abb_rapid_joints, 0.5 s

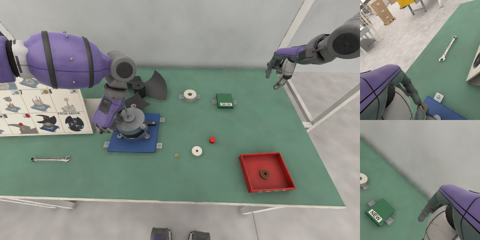R joints 86 64 -71 104 65 -61 29, 530 -268 202, 0 0 -100, 97 23 0, 22, tips 15 21 124, 15 73 126, 7 43 74, -10 40 66. L joints 104 44 -113 98 98 -98 -153, 379 257 89, 7 3 -100, 88 -47 5, 4, tips 17 -32 106, 18 -58 108, 7 -45 64, -10 -43 56. Torso joints 504. Base. Head 4 55. Camera 114 5 537, 57 4 -82, 8 -100 0
T_ROB_R: MoveAbsJ [86.2,64.1,-70.7,104.1,65.1,-60.7,29.1], vmax, fine, tool0;
T_ROB_R: g_MoveTo 22.5;
T_ROB_R: Set_thumb [14.8,20.7,124.4];
T_ROB_R: Set_index [15.1,73.1,125.7];
T_ROB_R: Set_middle [6.7,43.3,73.9];
T_ROB_R: Set_ring [-9.8,39.9,65.8];
T_ROB_L: MoveAbsJ [103.6,43.6,-113.2,97.6,97.7,-97.7,-153.3], vmax, fine, tool0;
T_ROB_L: g_MoveTo 3.8;
T_ROB_L: Set_thumb [17.1,-32.3,106.4];
T_ROB_L: Set_index [18.3,-57.6,108.1];
T_ROB_L: Set_middle [6.7,-44.6,63.7];
T_ROB_L: Set_ring [-10.0,-42.7,56.2];
Set_torso [503.9];
Set_base [0.0,0.0,0.0];
Set_head [4.3,55.1];

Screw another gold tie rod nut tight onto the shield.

T_ROB_R: Set_thumb [14.9,20.5,124.4];
T_ROB_R: Set_index [15.1,72.2,125.7];
T_ROB_R: Set_middle [6.6,44.0,73.3];
T_ROB_R: Set_ring [-9.8,39.9,65.9];
T_ROB_L: MoveAbsJ [99.4,51.6,-106.7,88.0,116.7,-86.0,-118.2], vmax, fine, tool0;
T_ROB_L: g_MoveTo 6.1;
T_ROB_L: Set_thumb [18.1,-31.9,106.3];
T_ROB_L: Set_index [17.4,-62.0,108.1];
T_ROB_L: Set_middle [6.7,-43.9,73.4];
T_ROB_L: Set_ring [-9.9,-40.4,65.4];
Set_base [0.0,-0.1,0.0];
